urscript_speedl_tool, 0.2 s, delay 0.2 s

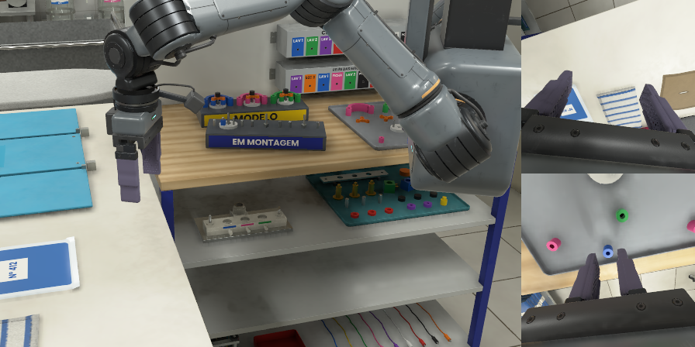R 463 713 1892, 0 100 0, 97 0 25, 27. L -180 464 972, 0 100 0, -17 0 -99, 94. Base. Camera 770, 1 42 91, 100 -2 0

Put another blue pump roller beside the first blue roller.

speedl(in_tool([-0.001, 0.000, 0.066, 0.00, 0.00, 0.00]), a=5) # right
rq_move(182) # right
speedl(in_tool([0.000, 0.000, 0.000, 0.00, 0.00, 0.00]), a=5) # left
rq_move(0) # left
set_base([0.000, 0.000, 0.00])
